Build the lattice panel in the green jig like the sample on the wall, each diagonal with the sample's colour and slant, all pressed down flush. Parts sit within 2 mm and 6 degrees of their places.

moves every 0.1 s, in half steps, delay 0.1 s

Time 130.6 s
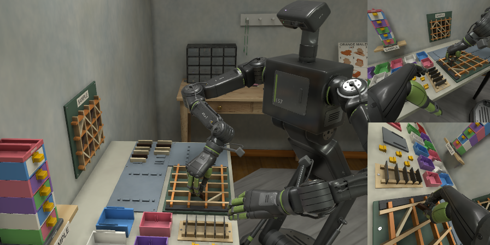C523 R510670499491600502425494434003t515539624i523557625m506557625r490535562l479540553e509612588 L545647439496585553596517479096t515512623i521394624m504394625r487393622l472396602e634617442

R499500504497500497500
R499502509492498494500
R498506511487496494500
R499508509487496494500
R499506504492498494500
R502502499
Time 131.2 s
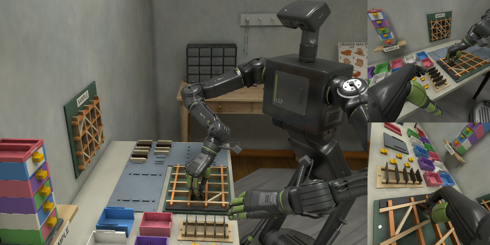C523 R510672500495600494426492433003t515539624i523557625m506557625r490535562l479540553e508614593 L545647440496585553596517479096t515512623i521394624m504394625r487393622l472396602e634617442

R504502499
R506502498
R503502501499500498500
R499504504497500497500
R499508504494500496500
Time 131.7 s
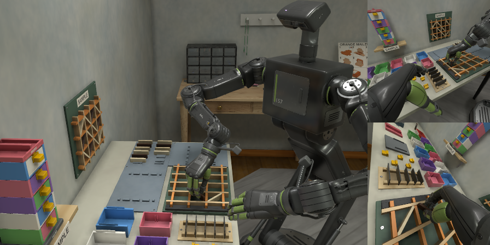C523 R510673499497600492426492433003t515539624i523557625m506557625r490535562l479540553e508615593 L545647439496585553596517479096t515512623i521394624m504394625r487393622l472396602e634617442

R499508504494500496500
R499508504494500496500
R499510504495500498500
R499510504497500499500
R501508502
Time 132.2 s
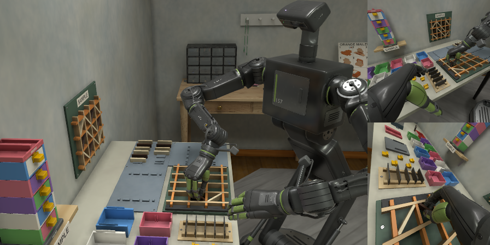C523 R510676499500599488426492433003t515539624i523557625m506557625r490535562l479540553e509618596 L545647440496585553596517479096t515512623i521394624m504394625r487393622l472396602e634617442

R501506502
hold
hold
Rt501511496i499495498m500495498r500499501
R499498504t500502499i500499499m500499499r500500501
Rt500498500i500502500m500501500r500501500
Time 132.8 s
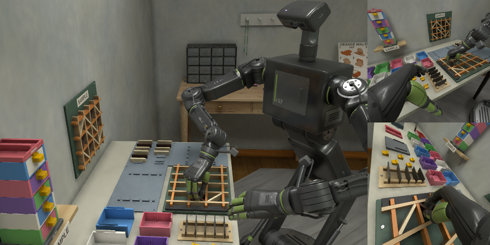C523 R510677499500599487426492433003t515539624i523557625m506557625r490535562l479540553e509619596 L545647439496585553596517479096t515512623i521394624m504394625r487393622l472396602e634617442

R501494502t500497500i500503500m500503500r500501499
R501486502t500496500i500505500m500505500
R501478502i500503500
R499470503t500496500i500501500m500502500r500501501l500500502e493478498
R499464504l500499504
